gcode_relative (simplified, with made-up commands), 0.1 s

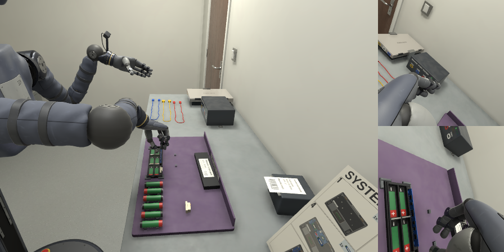R 532 54 86, 20 -26 -94, 80 60 1, 19, tips 15 30 125, 24 63 125, 6 64 125, -10 40 66, -21 39 59. L 482 340 327, 60 -69 -41, -73 -68 7, 96, tips 15 12 123, 21 -106 124, 4 -106 125, -13 -107 122, -28 -104 102. Camera 459 -713 566, 22 87 -44, 97 -22 4

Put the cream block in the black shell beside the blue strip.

T1 G91 G1 X-0.3 Y-1.3 Z0.6 A-0.5 B0.2 C1.1 S18.6
